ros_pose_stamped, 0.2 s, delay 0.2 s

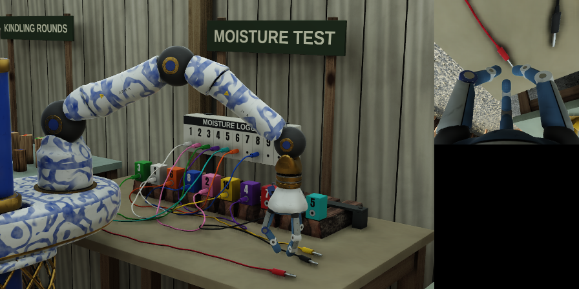R 289 -535 855, -1 0 -100, 50 -86 -1, 23, tips 0 -19 147, 17 10 147, -17 9 147. Base. Camera -921 -1345 1364, 75 64 -18, 65 -76 1
pose: {position: {x: 0.2892, y: -0.5349, z: 0.8547}, orientation: {x: -0.965, y: -0.261, z: 0.005, w: 0.002}}
gripper: {position: 0.0229}
thumb: {thumb_x: 0.0000, thumb_y: -0.0195, thumb_z: 0.1468}
index: {index_x: 0.0169, index_y: 0.0100, index_z: 0.1465}
middle: {middle_x: -0.0169, middle_y: 0.0092, middle_z: 0.1465}
base: {forward: 0.0000, left: 0.0000, turn_left: 0.000}

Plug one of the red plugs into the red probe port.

pose: {position: {x: 0.2873, y: -0.5070, z: 0.8190}, orientation: {x: -0.965, y: -0.261, z: 0.005, w: 0.002}}
thumb: {thumb_x: 0.0000, thumb_y: -0.0191, thumb_z: 0.1464}
index: {index_x: 0.0167, index_y: 0.0099, index_z: 0.1464}
middle: {middle_x: -0.0167, middle_y: 0.0098, middle_z: 0.1465}
base: {forward: 0.0002, left: 0.0000, turn_left: 0.000}
